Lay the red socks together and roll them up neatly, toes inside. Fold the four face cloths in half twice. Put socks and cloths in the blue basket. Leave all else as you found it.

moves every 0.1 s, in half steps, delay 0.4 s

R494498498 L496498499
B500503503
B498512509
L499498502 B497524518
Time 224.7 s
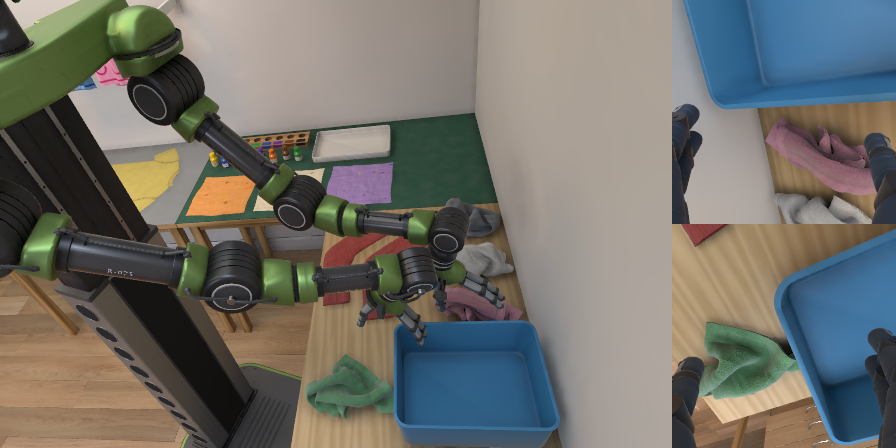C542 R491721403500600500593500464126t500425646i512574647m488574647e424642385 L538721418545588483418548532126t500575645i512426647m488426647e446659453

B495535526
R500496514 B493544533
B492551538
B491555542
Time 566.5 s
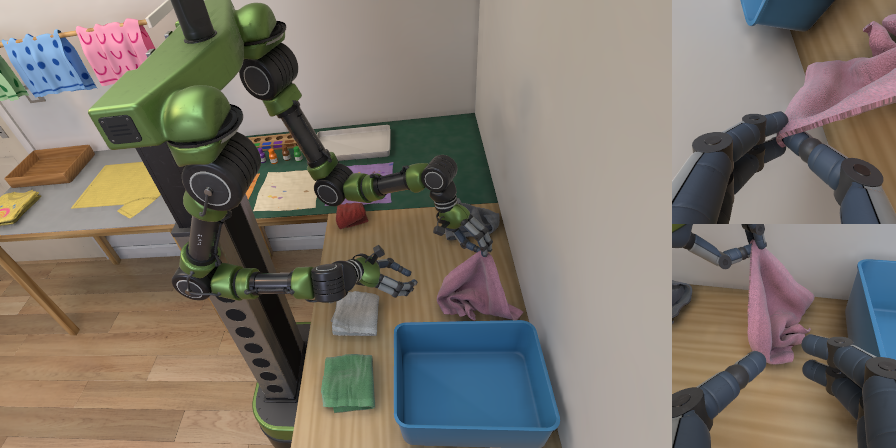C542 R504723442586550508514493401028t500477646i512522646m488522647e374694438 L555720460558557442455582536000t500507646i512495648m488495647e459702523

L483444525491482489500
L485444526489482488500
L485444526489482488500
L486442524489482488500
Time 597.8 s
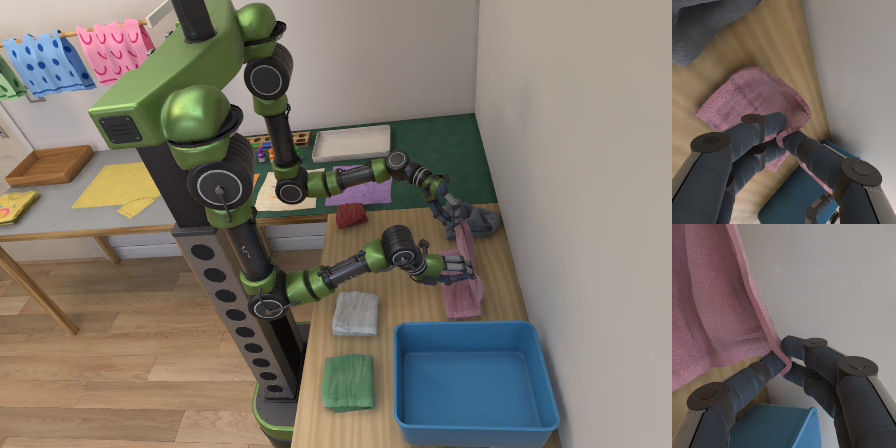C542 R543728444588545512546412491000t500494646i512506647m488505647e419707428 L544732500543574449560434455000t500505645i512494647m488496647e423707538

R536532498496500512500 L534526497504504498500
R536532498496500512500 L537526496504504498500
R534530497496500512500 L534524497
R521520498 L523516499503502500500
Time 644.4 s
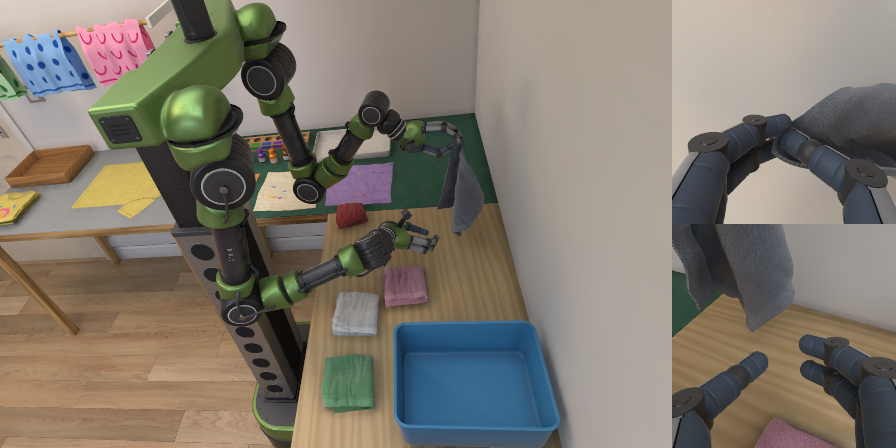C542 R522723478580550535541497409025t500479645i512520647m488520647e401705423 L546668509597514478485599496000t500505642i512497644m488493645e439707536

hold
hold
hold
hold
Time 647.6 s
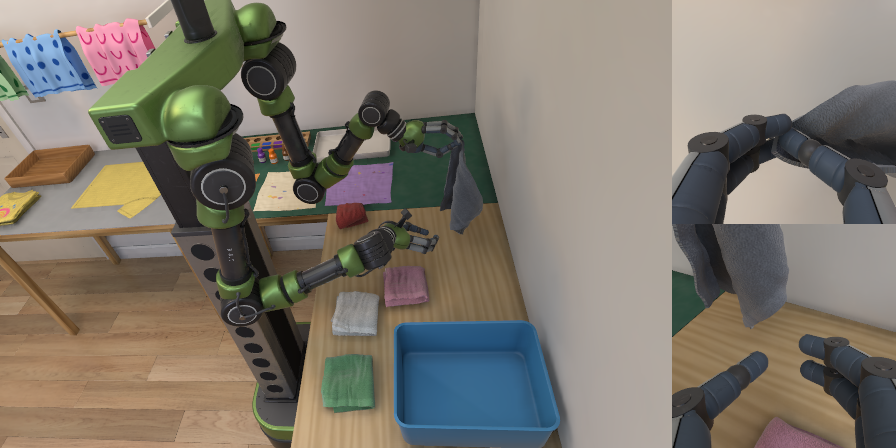C542 R522723478580550535541497409025t500479645i512520647m488520647e401705423 L546668509597514478485599496000t500505642i512497644m488493645e439707536

R501506523501502498500i500501500m500501500 L498508499
R503510534501504498500 L498512499
R503512538501504498500t500499500m500501500 L499514502
R504512544502504497500 L499516502
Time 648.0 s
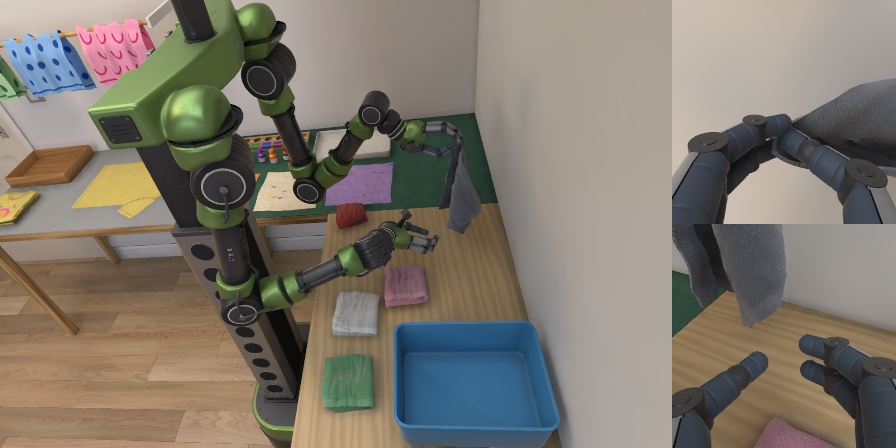C542 R522723478580550535541497409025t500479645i512520647m488520647e401705423 L546668509597514478485599496000t500505642i512497644m488493645e439707536

R503512548502506497500t500498500i500501500m500501500 L497518500
R503512551502506497500 L497520500
R503514551502506497500i500501500m500501500 L498520499
R503514551502506497500 L498518499
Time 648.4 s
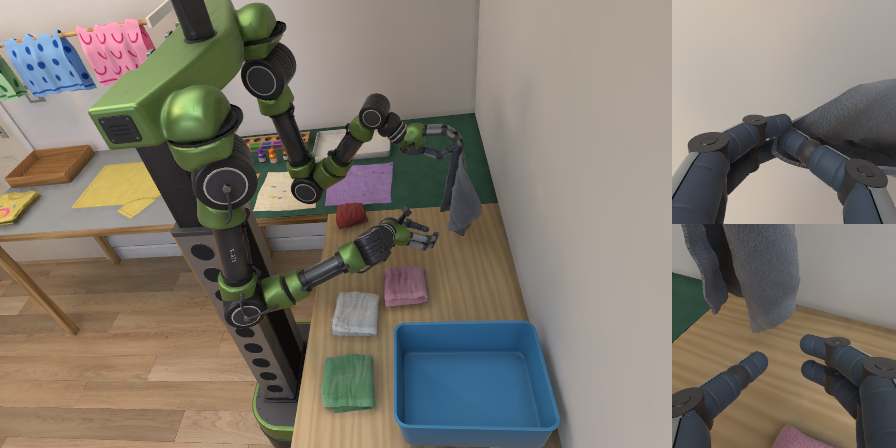C542 R523725484581549533540497408026t500478645i512521647m488521647e403706422 L547671509597514478485599496000t500505642i512497644m488493645e437707536

R503514551504506498500i500501500m500501500 L498518499
R503514551504504498500 L497520500
R503514548504504498500t500499500i500501500m500501500 L497520500
R502514546502504497500m500501500 L497518500
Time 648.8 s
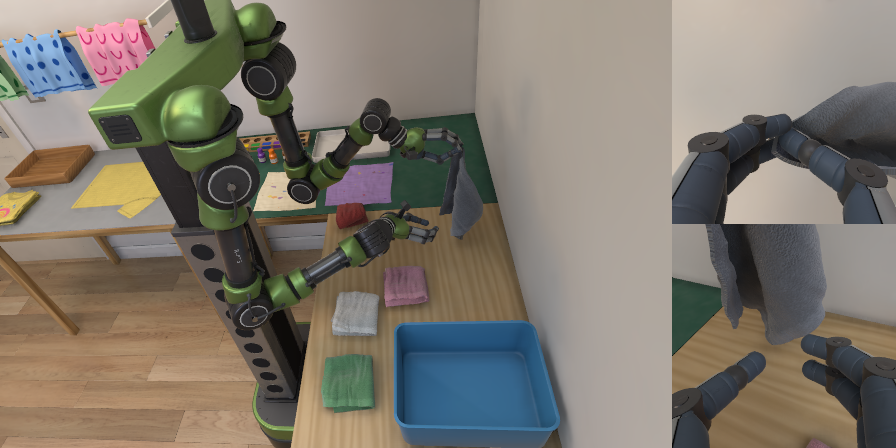C542 R524728492583547531536498407028t500477645i512522647m488522647e406706421 L547674509597514478485599496000t500505642i512497644m488493645e434707537

R502512543502504497500t500499500i500501500m500501500 L497516500
R503510538502504497500m500501500 L497514500
R503508534501504498500 L497512500
R501504523 L498508499
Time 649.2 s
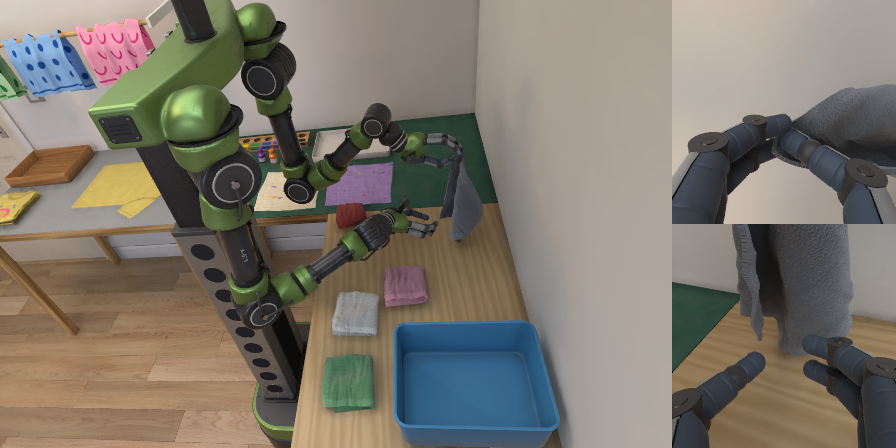C542 R525730501584545529533499406030t500476645i512523647m488523647e411707421 L547678509597514478485599496000t500505642i512497644m488493645e431707537

hold
hold
hold
hold
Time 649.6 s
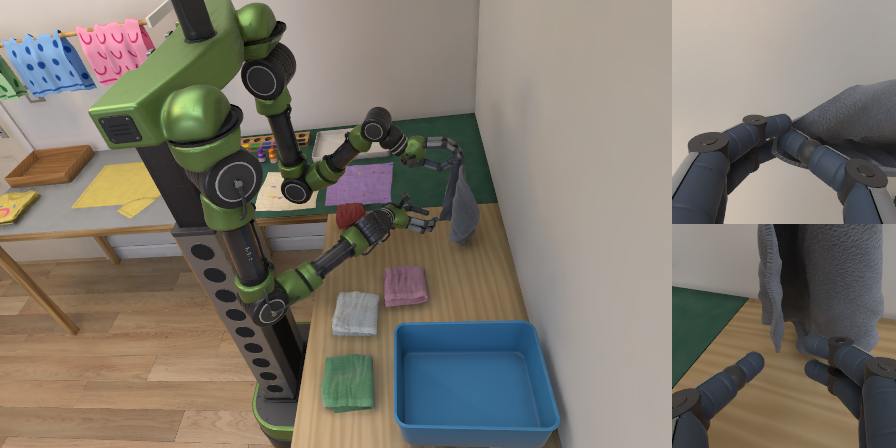C542 R526732508586544527530499405031t500475645i512524647m488524647e415707423 L547681510597514478485599496000t500505642i512497644m488493645e429707538

hold
hold
hold
hold
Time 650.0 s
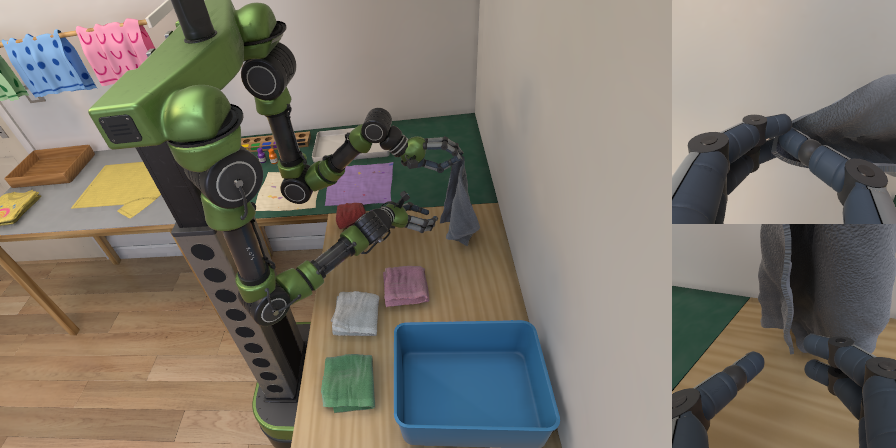C542 R526732509586544527530499405031t500475645i512524647m488524647e415707423 L547681509597514478485599496000t500505642i512497644m488493645e428707538

hold
hold
hold
hold
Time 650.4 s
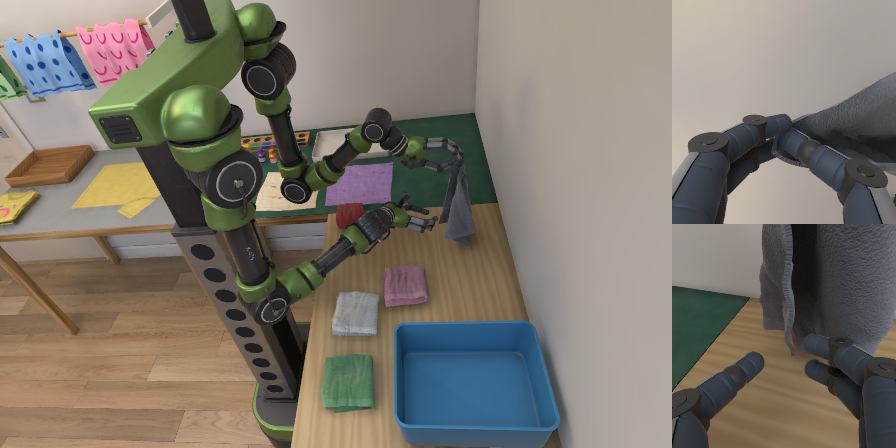C542 R526732509586544527530499405031t500475645i512524647m488524647e415707423 L547681509597514478485599496000t500505642i512497644m488493645e428707538

hold
hold
hold
hold
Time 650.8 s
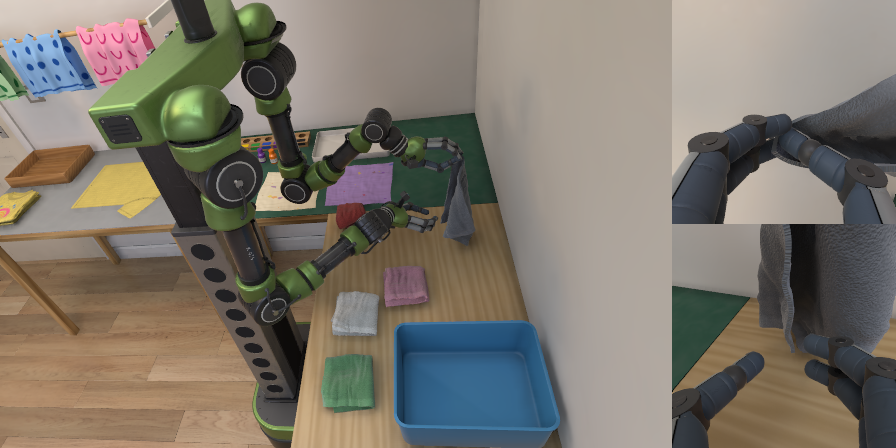C542 R526732509586544527530499405031t500475645i512524647m488524647e415707423 L547681509597514478485599496000t500505642i512497644m488493645e428707538

hold
hold
hold
hold
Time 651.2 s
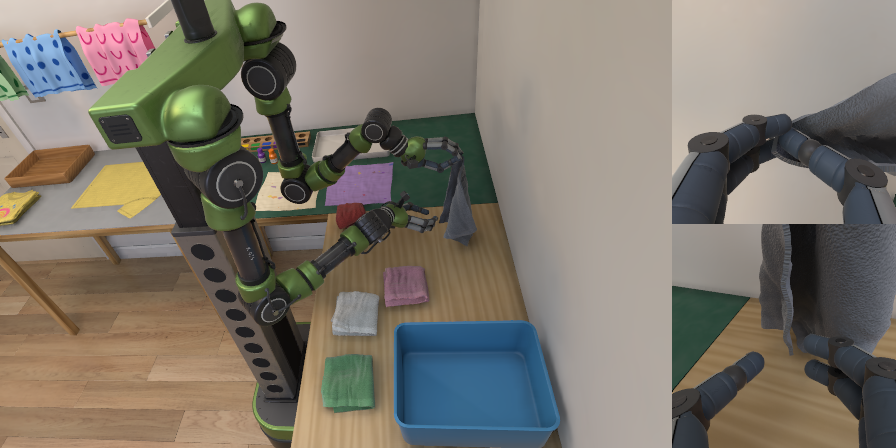C542 R526732509586544527530499405031t500475645i512524647m488524647e415707423 L547681509597514478485599496000t500505642i512497644m488493645e428707538

hold
hold
hold
hold
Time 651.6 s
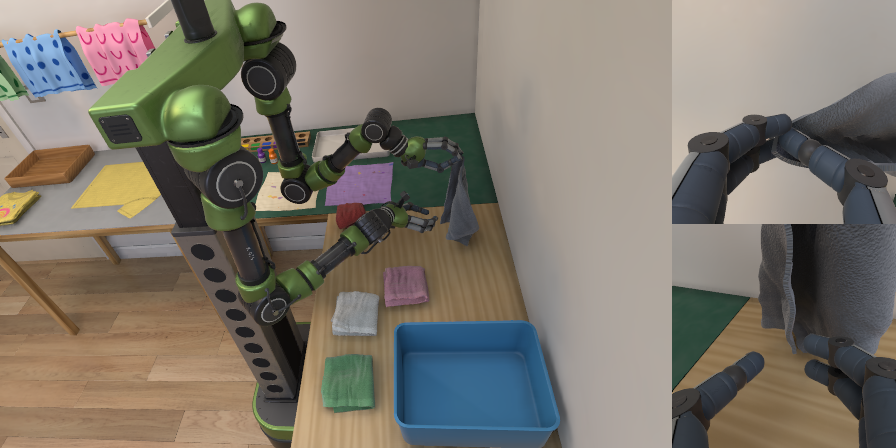C542 R526732509586544527530499405031t500475645i512524647m488524647e415707423 L547681509597514478485599496000t500505642i512497644m488493645e428707538

hold
hold
R504502501
R512506501
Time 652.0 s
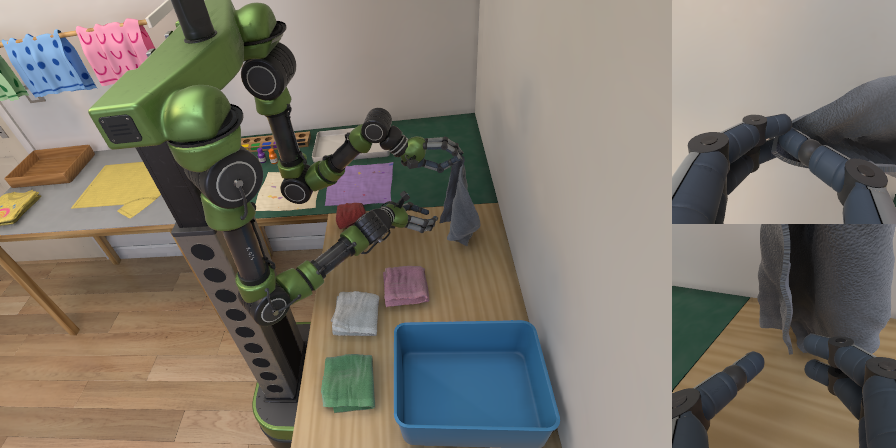C542 R526732509586544527530499405031t500475645i512524647m488524647e415707423 L547681509597514478485599496000t500505642i512497644m488493645e428707538

R516508501
R516508501
R515508503
R517508504
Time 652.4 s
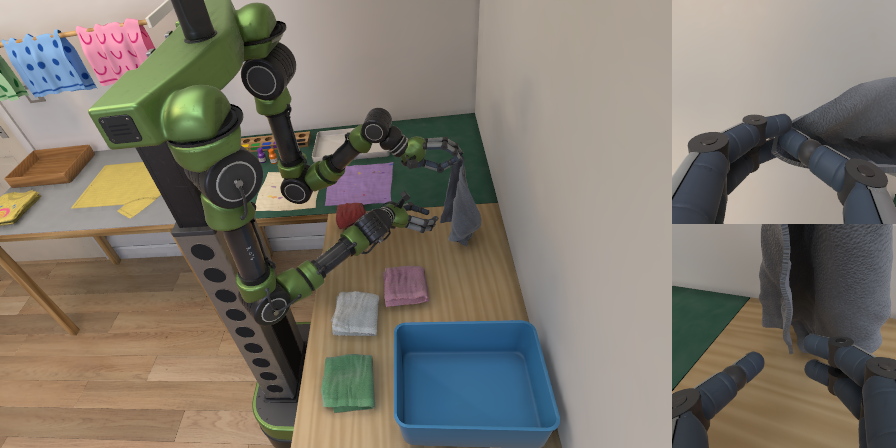C542 R526733509586544527530499405031t500475645i512524647m488524647e416707423 L547681509597514478485599496000t500505642i512497644m488493645e428707538

R517508504
R517506504
R517508504
R518508505
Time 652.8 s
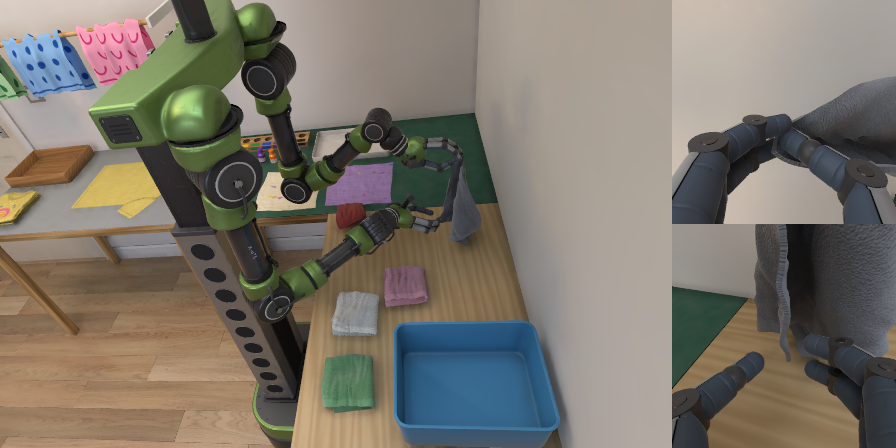C542 R529734509586544527530499405031t500475645i512524647m488524647e418707425 L547681509597514478485599496000t500505642i512497644m488493645e428707538

R520510507
R520510507i500499500m500499500
R517508504
R512504504
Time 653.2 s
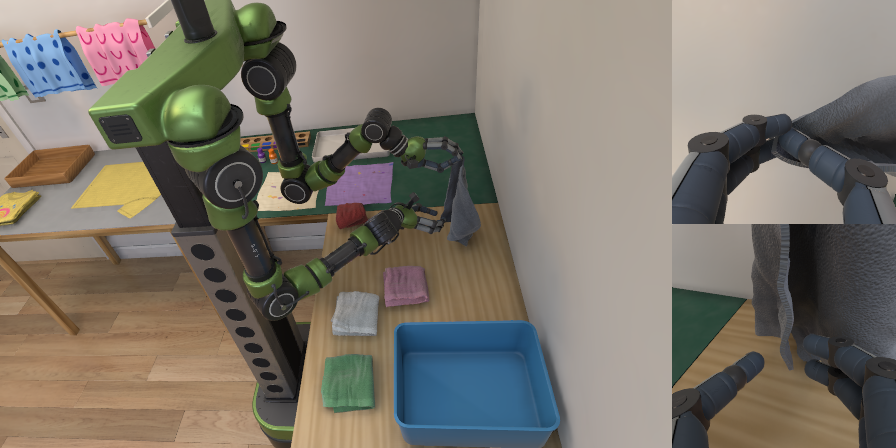C542 R533736510586544527530499405031t500475645i512524647m488524647e420707427 L547681509597514478485599496000t500505642i512497644m488493645e428707538

hold
R500502500
hold
Rt500503500i500496500m500496500
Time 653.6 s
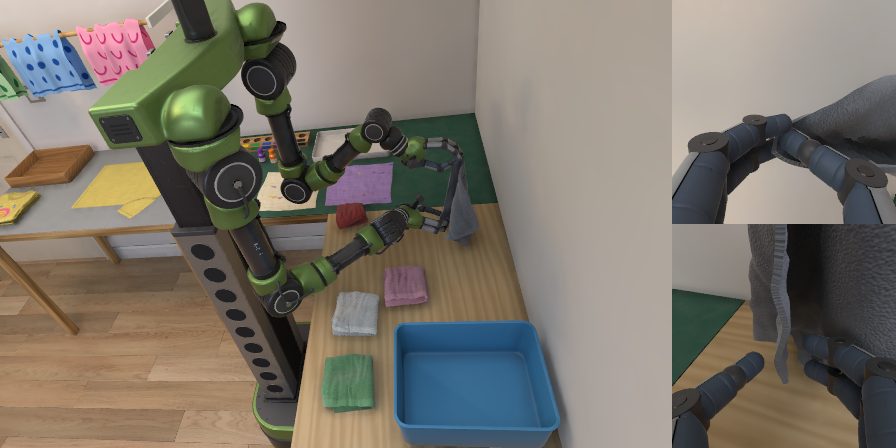C542 R536738511586544527530499405031t500475645i512523647m488523647e423707429 L547681509597514478485599496000t500505642i512497644m488493645e428707538

Rt500502499i500498499m500498499
Rt500507498i500494498m500494498
Rt500500501i500499500m500499500
Rt500505499i500496499m500496499
Rt500500501i500501501m500501501
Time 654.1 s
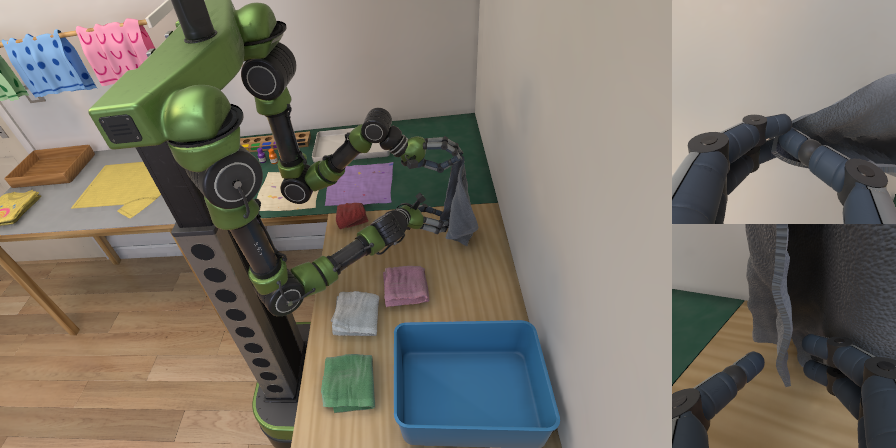C542 R537738511586544527530499405029t500476645i512522647m488522647e424707430 L547681509597514478485599496000t500505642i512497644m488493645e428707538

Rt500503500i500498500m500498500
Rt500500501i500499501m500499501
Rt500501500i500499500m500499500
Rt500508497i500494498m500494498
Rt500501500i500499500m500499500
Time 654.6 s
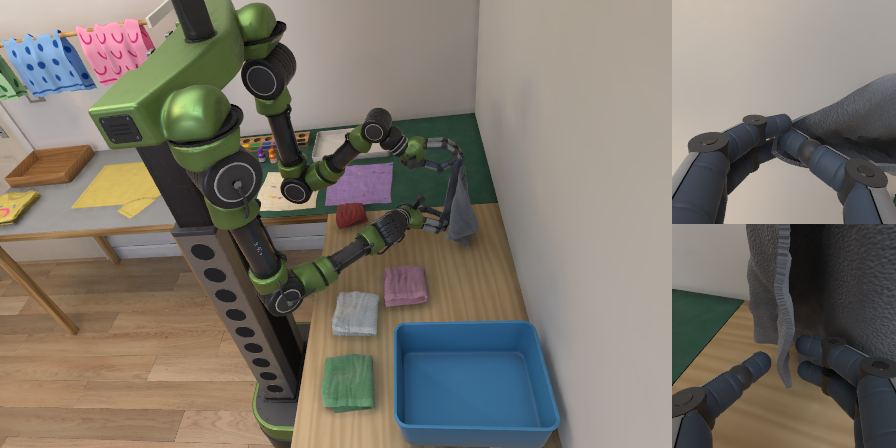C542 R537738511586544527530499405020t500481645i512518646m488518646e424707430 L547681509597514478485599496000t500505642i512497644m488493645e428707538

Rt500506498i500495499m500495499
Rt500498502i500501501m500501501
Rt500502500i500498500m500498500
Rt500499502i500499501m500499501
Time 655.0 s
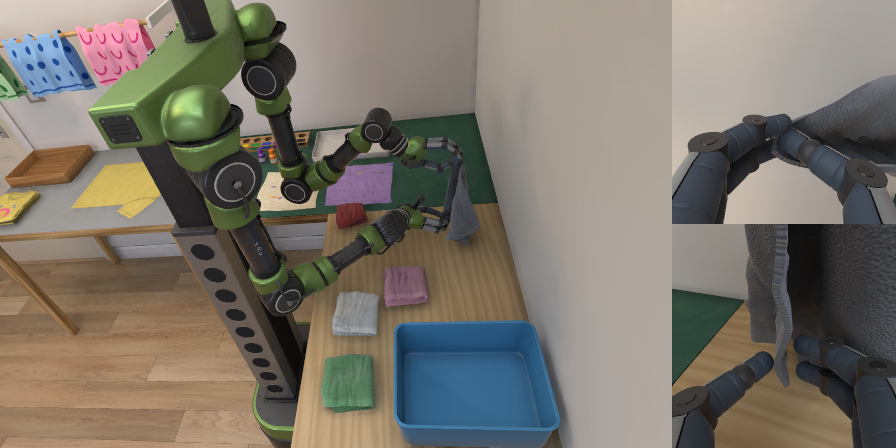C542 R537738511586544527530499405013t500485644i512515645m488515645e424707430 L547681509597514478485599496000t500505642i512497644m488493645e428707538

Rt500501500i500499500m500499500
Rt500506498i500495499m500495499
Rt500501500i500499500m500499500
Rt500506498i500495499m500495499
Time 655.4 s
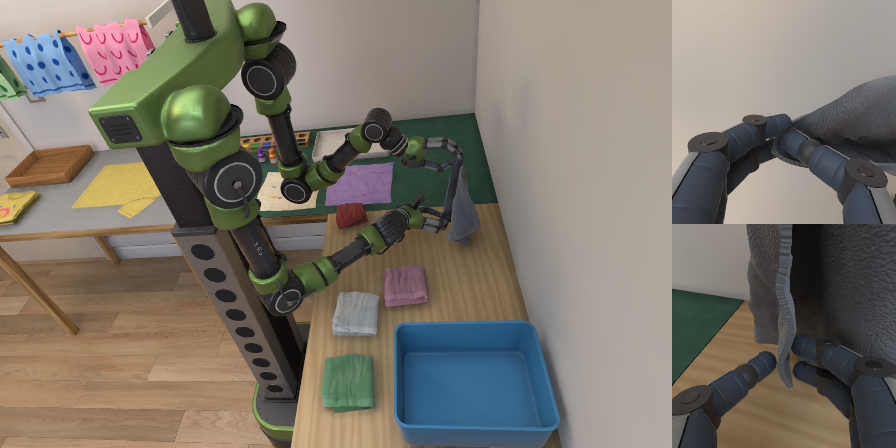C542 R537738511586544527530499405011t500486644i512514646m488514646e424707430 L547681509597514478485599496000t500505642i512497644m488493645e428707538

Rt500510496i500492497m500492497
Rt500513494i500490496m500490496
Ri500491497m500491497
Ri500492497
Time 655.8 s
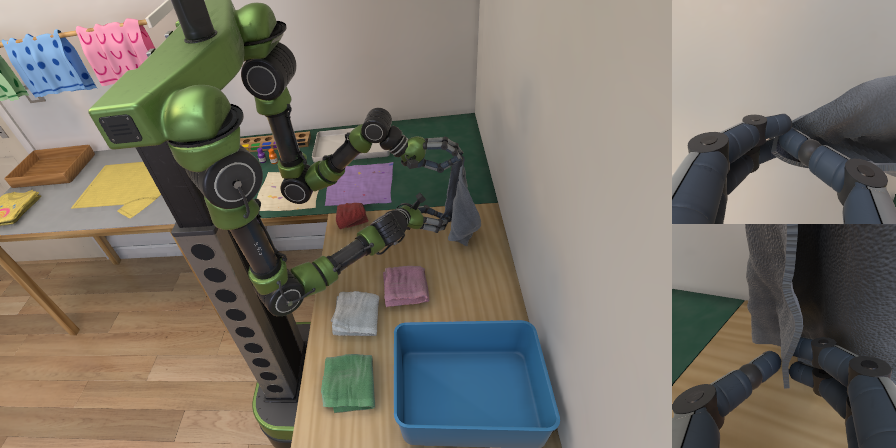C542 R537738511586544527530499405005t500488644i512511646m488511646e424707430 L547681509597514478485599496000t500505642i512497644m488493645e428707538

Rt500509496
Ri500492497
hold
hold
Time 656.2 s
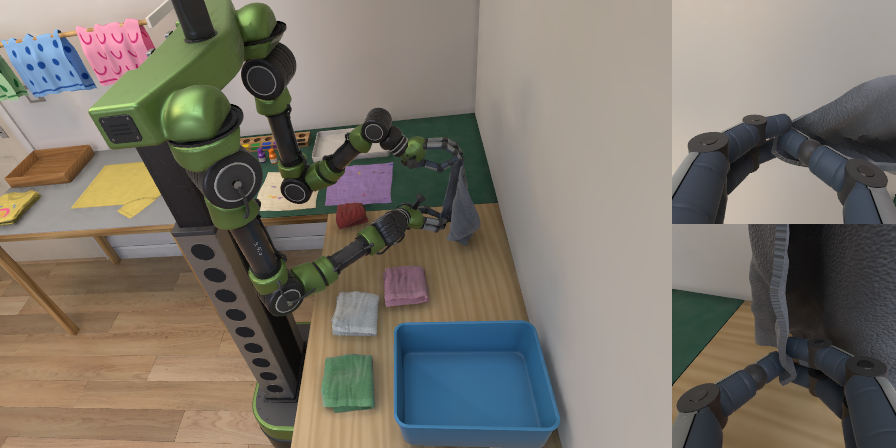C542 R537738511586544527530499405000t500493642i512507645m488507645e424707430 L547681509597514478485599496000t500505642i512497644m488493645e428707538

Rt500510496
hold
hold
Ri500491496m500492496
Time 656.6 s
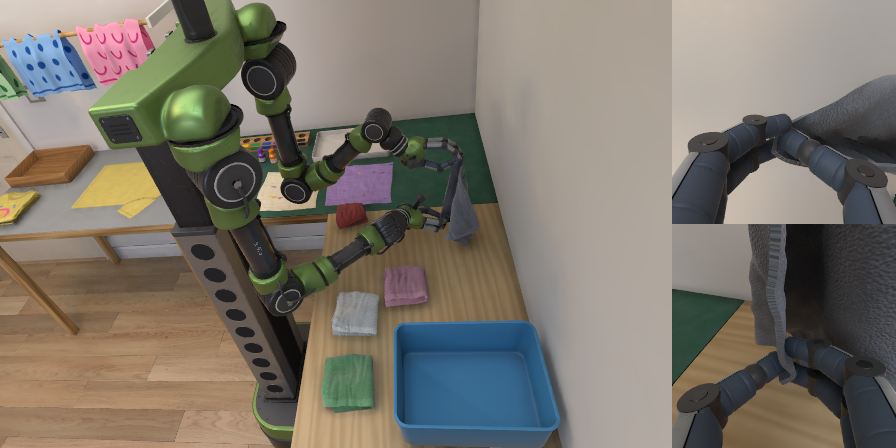C542 R537738511586544527530499405000t500493642i512507645m488507645e424707430 L547681509597514478485599496000t500505642i512497644m488493645e428707538

hold
L497498500498500499500
R492496497498500499500 L498496503489500502500
R487494494495498497500 L496496509478500504500
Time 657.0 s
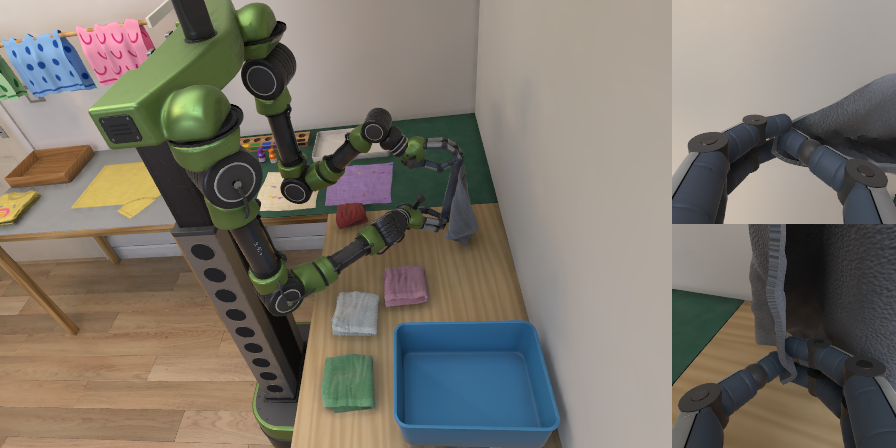C542 R537738511586544527530499405000t500493643i512508645m488507645e424707430 L547681509597514478485599496000t500505642i512497644m488493645e428707538

R482492490491498496500 L495494514470502508500
R481492489491498496500 L496496517467502509500
R482490487489498495500 L496494517464502509500
R482490487488498496500 L497496518464502509500
R481488485486498495500 L496496519463500511500
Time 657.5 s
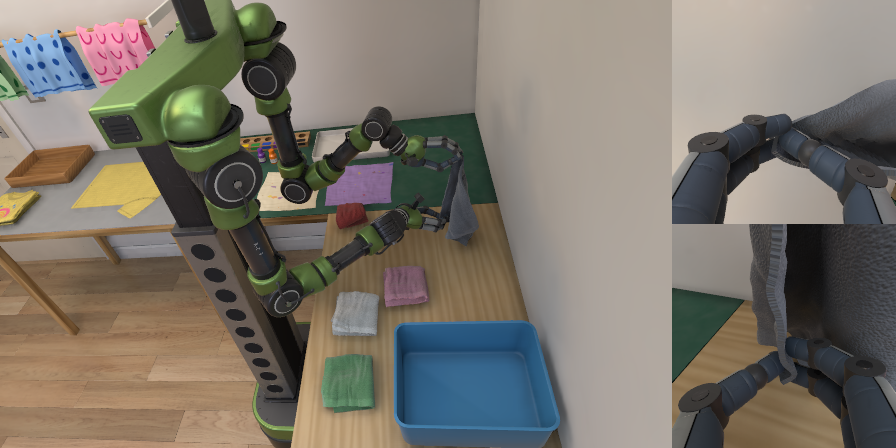C542 R536738511586544527531497405000t500494643i512508645m488507645e423707429 L547681510596514477483598488000t500505642i512497644m488493645e428707538

R481488485486498495500 L495496521463500511500
R481486485485496494500 L495494521463500511500
R483486486485496494500 L495496521462502513500
R484484484485496494500 L497496522464502514500
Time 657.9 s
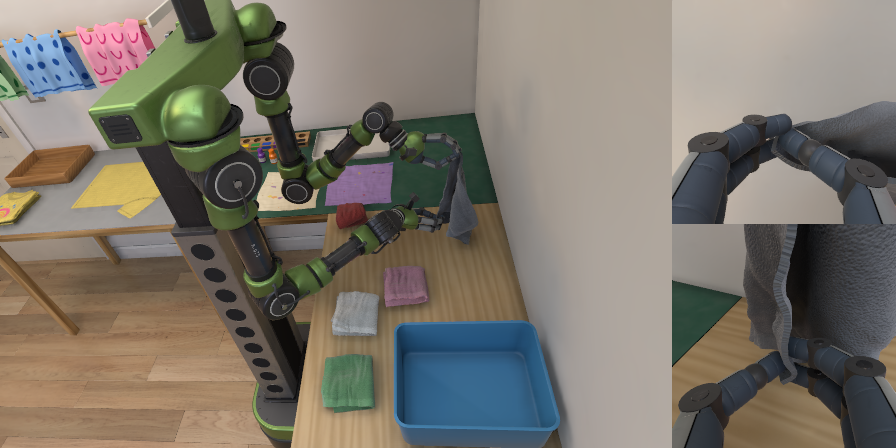C542 R533736509587543525532490406000t500494643i512508645m488507645e421707428 L546680513595514473477592468000t500505642i512497644m488493645e428707538

R485484483483496493500 L496498524463500515500
R487482484483496493500 L496498524463500515500
R488482482483496493500 L494498525463500515500
R488480482481496492500 L493498524463500515500
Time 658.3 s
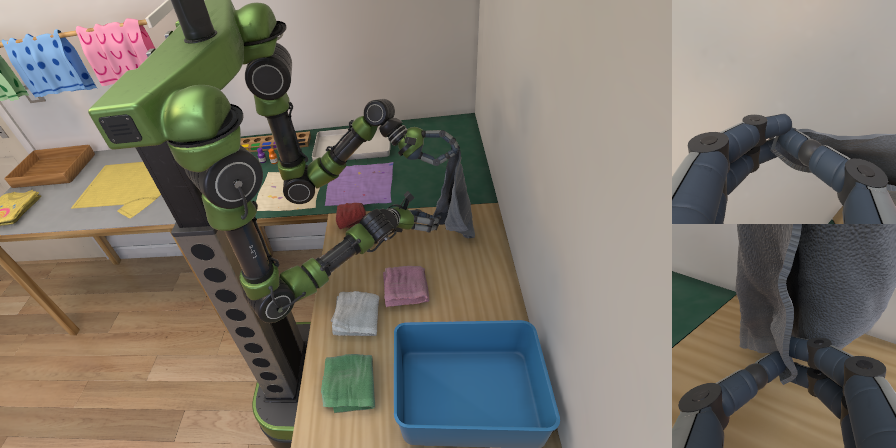C542 R530734506588543523533480408000t500494643i512508645m488507645e418707426 L546680517594514469471580448000t500505642i512497644m488493645e428707538

R489478480481498492500 L493500524463500518500
R491478482480498493500 L494500523463500518500
R493476483480496493500 L496500524462498520500
R495476482480496493500 L494502525462498520500
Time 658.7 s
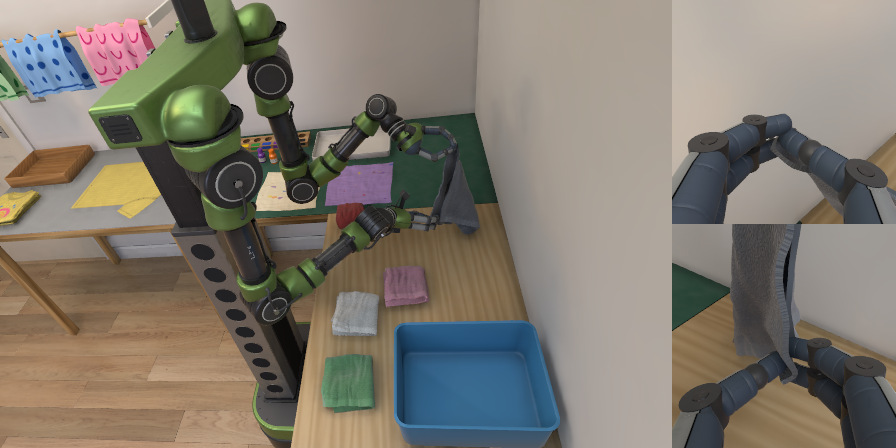C542 R528731503589541521535470411000t500494643i512508645m488507645e416707424 L545680521593516466464564432000t500505642i512497644m488493645e430707538

R495476482480496493500 L494502525464498521500
R497474483480496491500 L493502524464498521500
R497474483480496491500 L492502521464498521500
R500472483479496492500 L492504521464496524500
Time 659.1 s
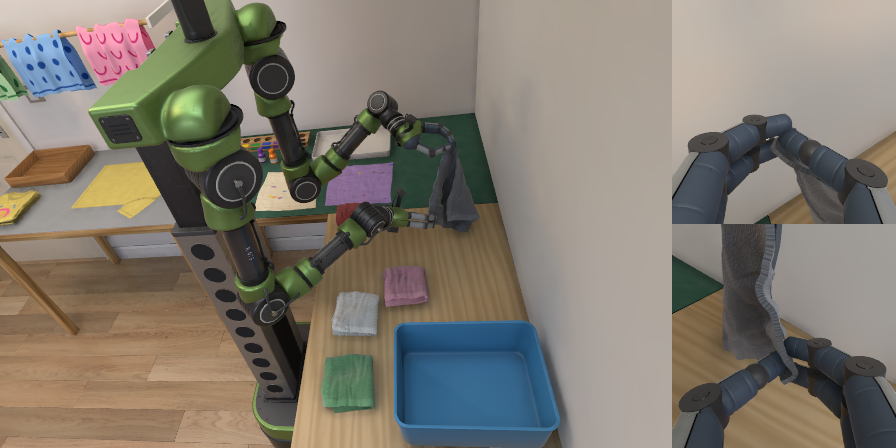C542 R527727500590539518535458416000t500494643i512508645m488507645e415707423 L545680526591518463458542419000t500505642i512497644m488493645e431707538

R501472481479496492500 L492506521464496524500
R503470482479496492500 L492506521466496525500
R504470483479496492500 L492506521466496525500
R503470485480496493500 L492506521467496526500
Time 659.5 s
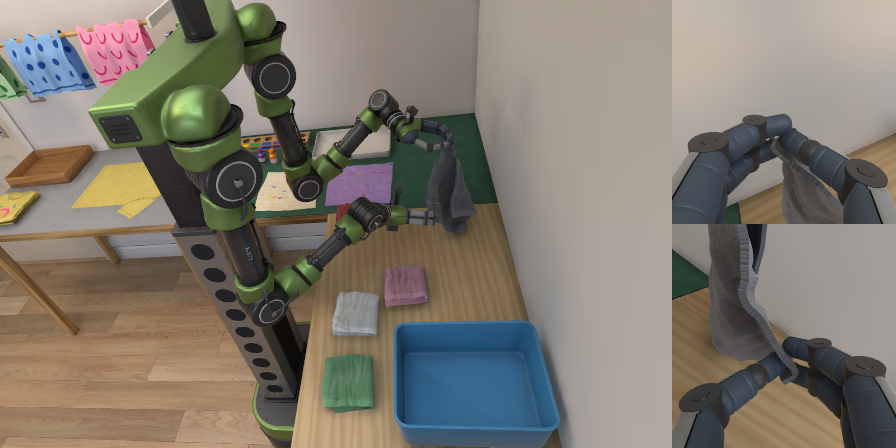C542 R527723497592537516535446423000t500494643i512508645m488507645e414707423 L544681530589521459455517412000t500505642i512497644m488493645e432707539

R505470486480496493500 L493506520467494526500
R507470486481496492500 L492508519468494529500
R509468487480496491500 L492508519468494529500
R509470487480496491500 L491508516469492530500
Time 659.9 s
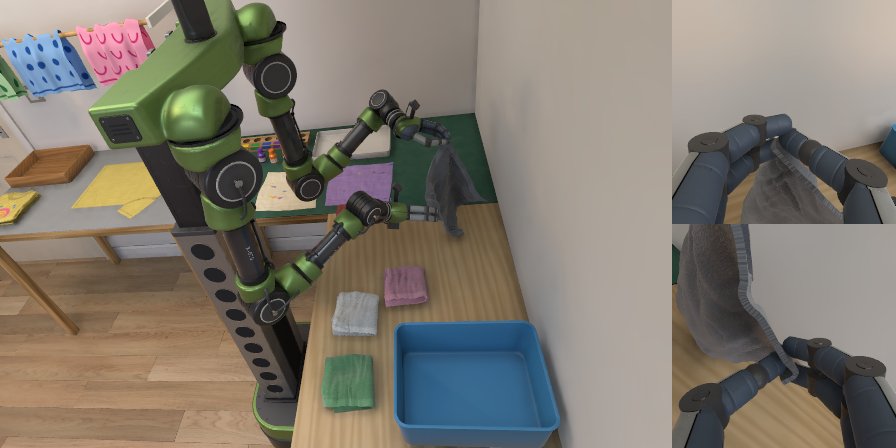C542 R527718494593535513534435432000t500494643i512508645m488506645e415707423 L543682534586526456457491410000t500505642i512497644m488493645e433707540

R508468489479496492500 L491508516471492528500
R510468490480496493500 L493508514472490529500
R510468490480496493500 L493508514472490529500
R512470489481498492500 L491508513474490531500
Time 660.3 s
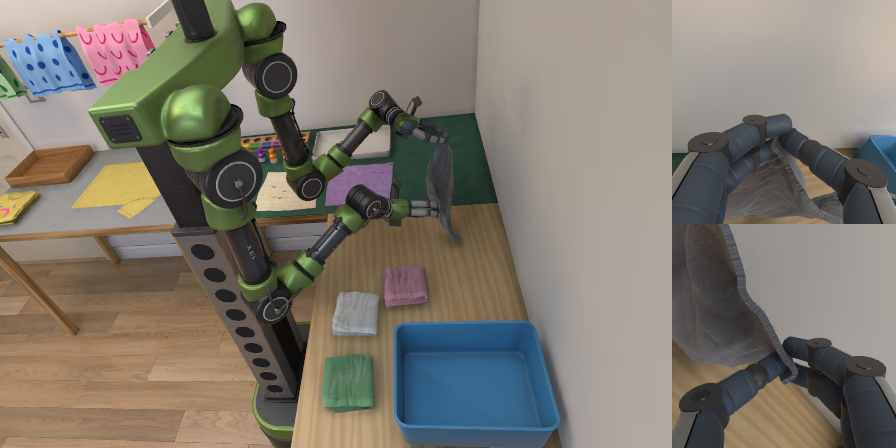C542 R529713492594532512533426441000t500494643i512508645m488506645e417707424 L542684537583531453464467413000t500505642i512497644m488493645e433707540

R511470491483498493500 L491508513474490531500
R507470493483496493500 L492508511476490532500
R502470494483496493500 L493508510477488533500
R497472493483496493500 L494508508479488534500
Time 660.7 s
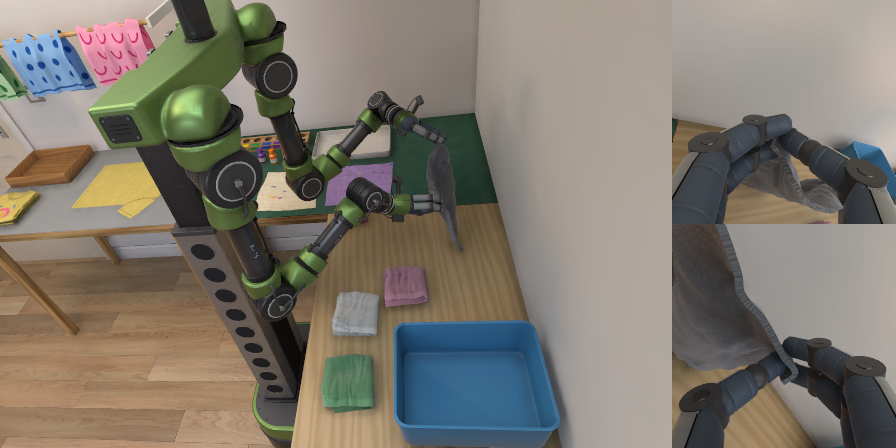C542 R531708490595529511531418452000t500494643i512508645m488506645e419707426 L541686540579538452477446419000t500505642i512497644m488493645e433707540

R497472493483498493500 L493508507480486532500
R498472496485498494500 L493508507482486533500
R498472496485498494500 L493508507483486532500
R497474498486496495500 L493506507484484533500
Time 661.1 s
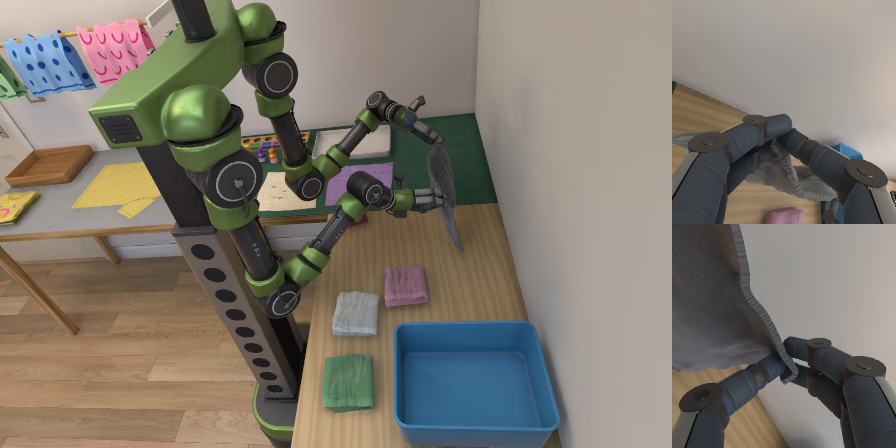C542 R533702489596526510528412461000t500494643i512508645m488506645e421707428 L540688542574546451494432427000t500505642i512497644m488493645e432707540

R497476498486496495500 L494506505486484534500
R497478498488498496500 L493506503489484534500
R498478499489498495500 L494504501489484534500
R498480499489498495500 L494504501492482533500
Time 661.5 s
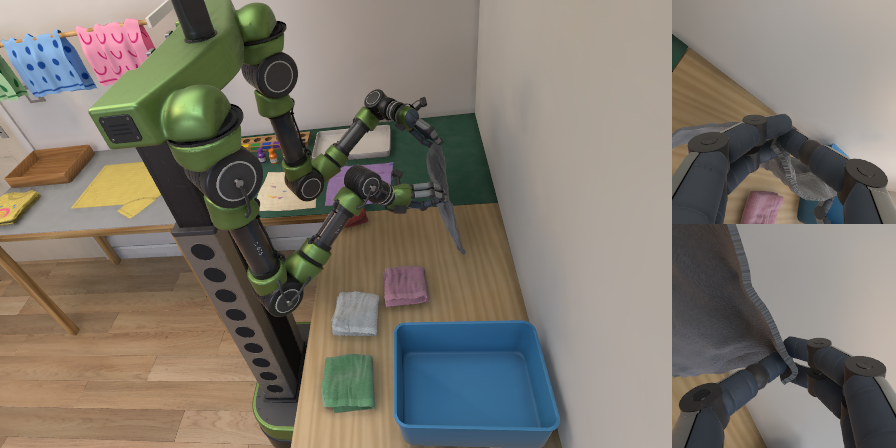C542 R533698488597524509525408470000t500494643i512508645m488506645e423707429 L539690544568555451514425436000t500505642i512497644m488492645e432707540

R498482499491498496500 L494504501493482531500
R498486499 L496502502497488522500
L497500500
R497496498498500499500 L498498499499498504500
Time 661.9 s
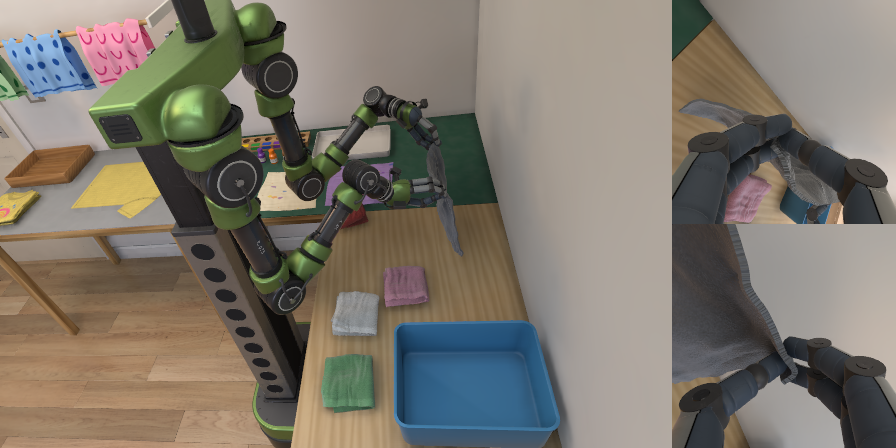C542 R533694488597522509523405478000t500494643i512508645m488506645e425707431 L538691545560564452536425444000t500505642i512497644m488492645e433707540

hold
hold
R498500499
hold
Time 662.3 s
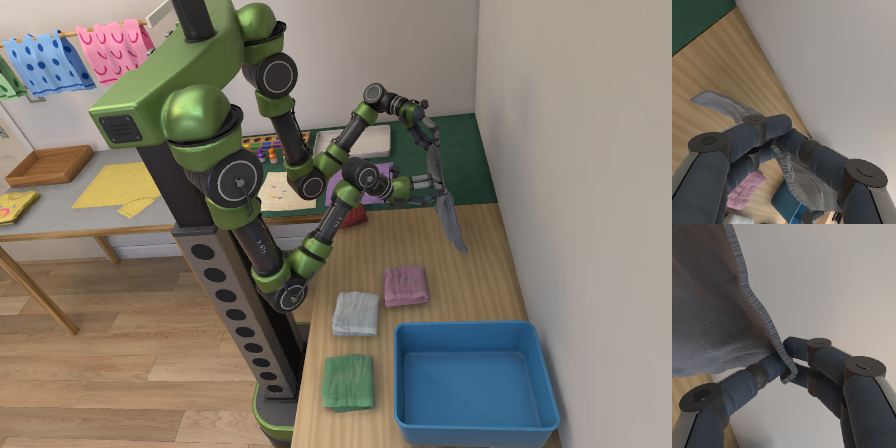C542 R533692488597521509522404481000t500494643i512508645m488506645e426707432 L537692545555570455548429448000t500505642i512497644m488492646e434707540

hold
hold
hold
hold
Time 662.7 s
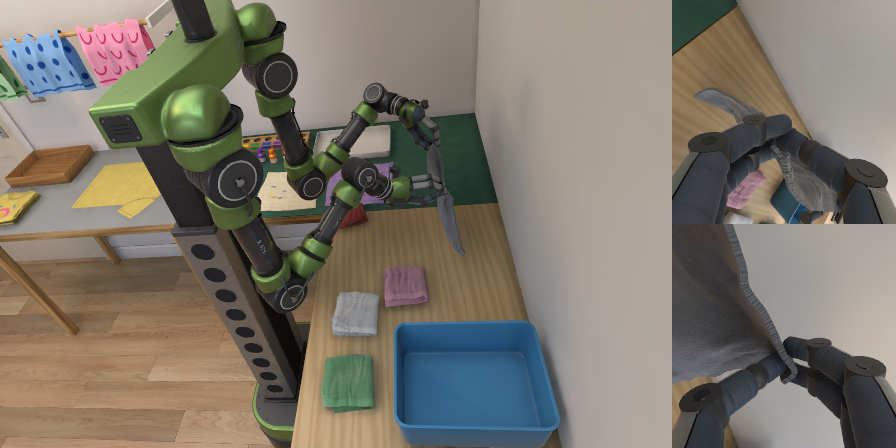C542 R533692488597521509522404482000t500494643i512508645m488506645e425707432 L537692545555571455549429449000t500505642i512497644m488492646e434707541

hold
hold
hold
hold
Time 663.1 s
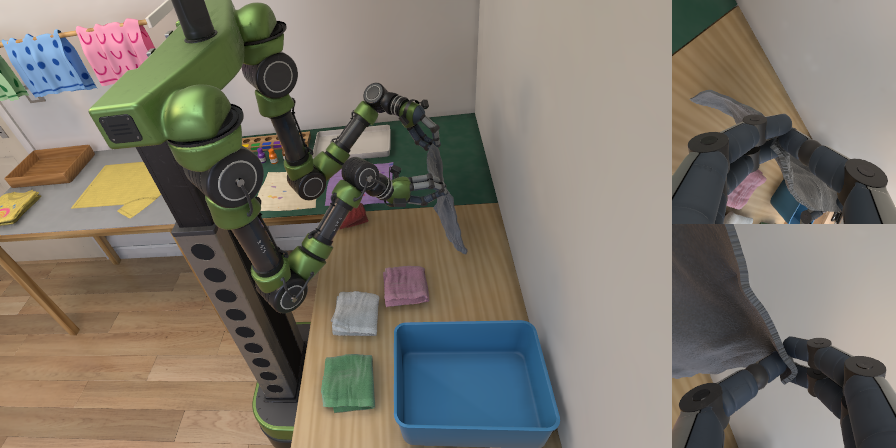C542 R533692488597521509522404482000t500494643i512508645m488506645e425707432 L537692545555571455549429449000t500505642i512497644m488492646e434707541

hold
R473504501 L484504499
R450512502 L471512499
R437518503 L463518501
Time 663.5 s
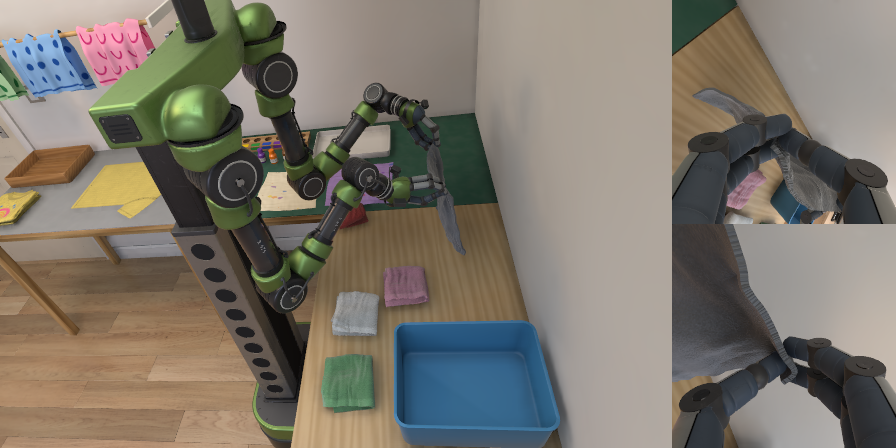C542 R533692488597521509522404482000t500494643i512508645m488506645e425707432 L537692545555571455549429449000t500505642i512497644m488492646e434707541

R438520501499500502500 L464520499
R447522502 L471520499499498502500
R460522501500500503500 L478522500
R472524502 L486524500
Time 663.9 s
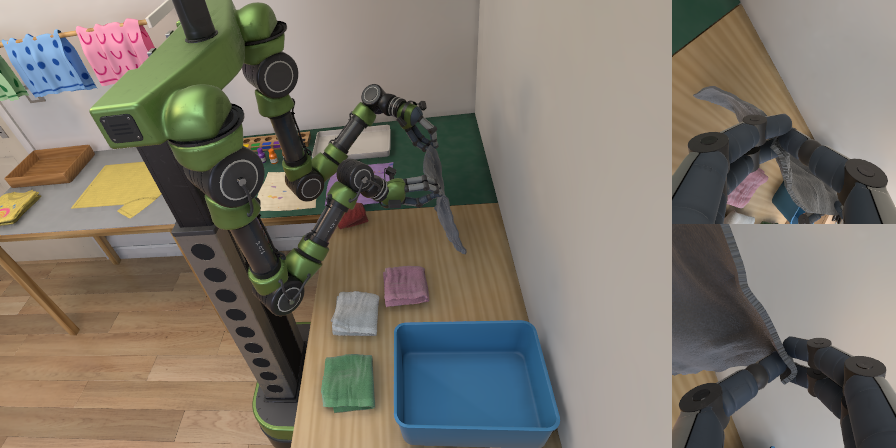C542 R528694489597521509522404482000t500494643i512508645m488506645e423707430 L535694545555571455549429449000t500505642i512497644m488492646e432707540

R482522502 L488524499
R491524499499498502500 L494524498499498502500
R502524497499498504500 L501526498500498503500
R513524495498500506500 L507528497499498504500
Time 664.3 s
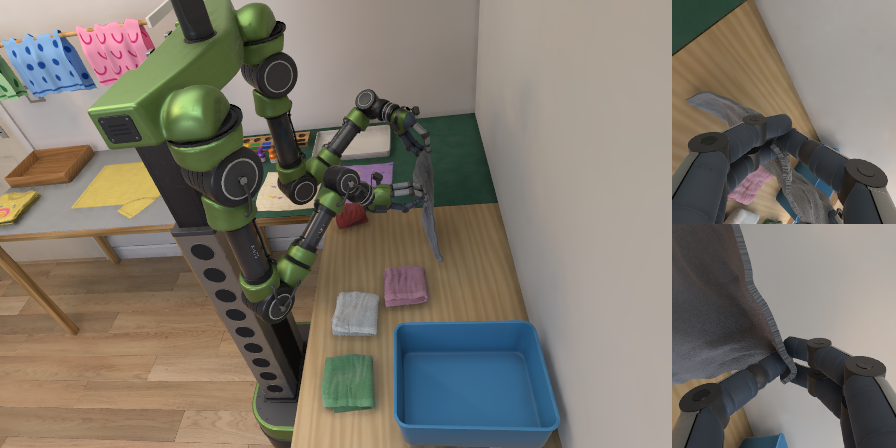C542 R519698489597522509523404482000t500494643i512508645m488506645e418707424 L530697545555571455550429450000t500505642i512497644m488492646e427707536

R521526495498500506500 L511530498501498506500
R525528496497500505500 L514530498
R528528495497500505500 L518532498500496503500
R532530496497500508500 L521532498
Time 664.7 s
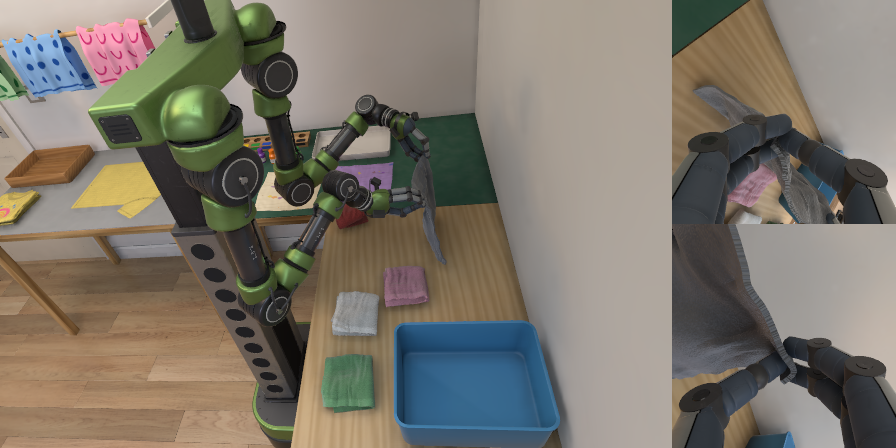C542 R519702489597524510525405482000t500494643i512508645m488506645e416707422 L530702545554571455551430450000t500505642i512497644m488492646e424707534

R536532494498498510500 L525534496
R542534495498498510500 L532536496
R548536494498498510500 L537538496
R552536495498500510500 L542538495
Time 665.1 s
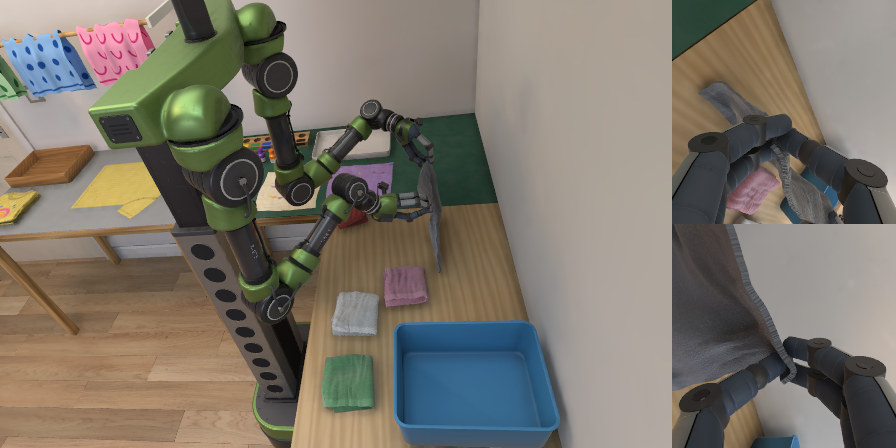C542 R523707488596527509528405484000t500494643i512508645m488506645e417707424 L533708545553573456553431451000t500505642i512497644m488492646e425707535

R555538494496500512500 L545538495
R555540494496500512500 L548538494
R556540493496498512500 L548538494
R555538494498498510500 L548538494
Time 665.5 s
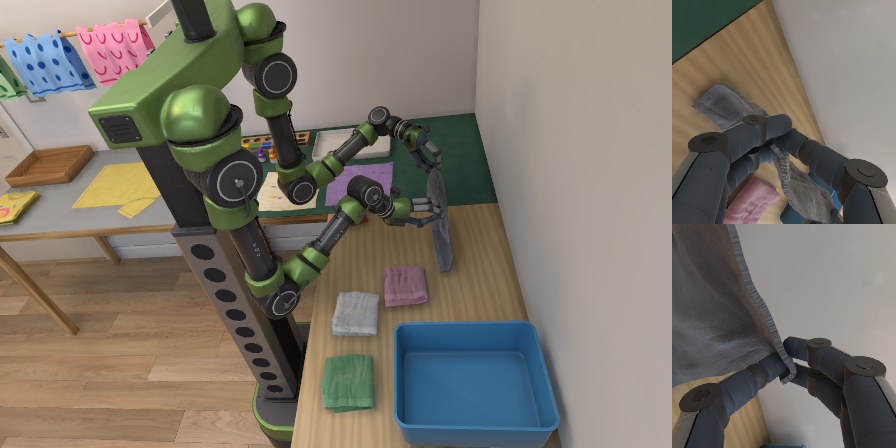C542 R531713488594533509534407486000t500494643i512508645m488506645e421707428 L539715545553573456554431451000t500505642i512497644m488492646e427707536

R552538495498500510500 L547538496
R548538494496500512500 L542536495502500501500
R545536495496500512500 L541534494500498503500
R542536495496500512500 L538534495502498504500
